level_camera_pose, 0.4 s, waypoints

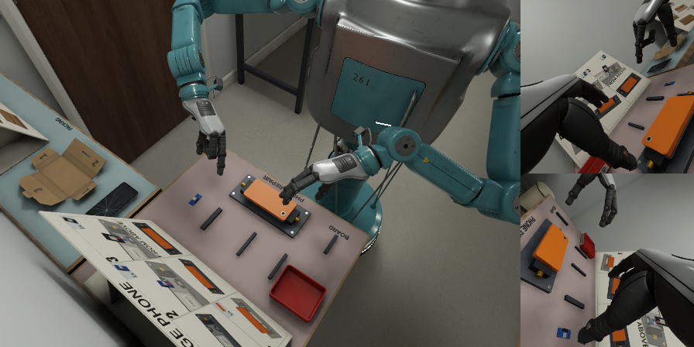R -104 614 476, -10 90 -43, 55 -30 -78, 63, tips 15 -7 124, 15 100 125, 6 44 74. L 109 619 383, -48 86 -18, 79 52 33, 92, tips 15 7 124, 21 -100 126, 4 -101 125. Base. Camera 739, 2 81 58, 100 -2 0
R474653369490590457555470422063t500500500i500500500m500500500 L527655346452586482579552533092t500500500i500500500m500500500 B500500500

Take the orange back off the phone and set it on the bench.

R474653369490590457555470422036t501520487i501479484 L521659350469594484577535554075t500489501i500509500m500509500
